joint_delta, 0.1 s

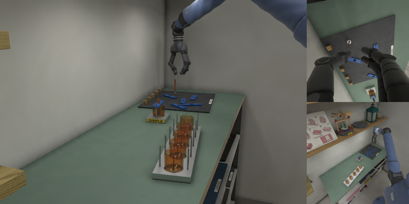R joints 0 125 -87 63 -2 70 -26, 102 -1159 147, 2 15 -99, -44 89 12, 25, tips 0 -28 177, 15 19 178, -15 20 178. Torso joints 529. Base. Camera 1080 323 415, -46 -85 -25, -88 47 0

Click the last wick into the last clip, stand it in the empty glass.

R525491507486460511558494t500501499i500497499m500497499
